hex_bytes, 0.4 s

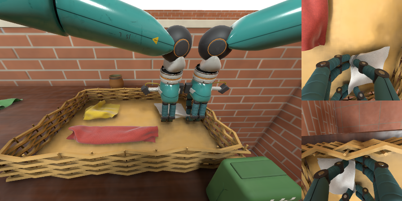R 149 228 310, 0 98 19, 2 19 -98, 13, tips 0 -16 146, 12 15 147, -12 15 147. L 55 228 306, 0 98 19, -1 -19 98, 6, tips 0 12 144, 12 -11 145, -12 -12 146. Base. Head 0 29. Camera 259, 0 48 88, 100 0 0

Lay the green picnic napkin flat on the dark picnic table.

7F681877B7217FE800C548007D98028008347FC8008227FE80B7ED7818DD8007F2C4E8008468088007C48048007C3804800800800800800
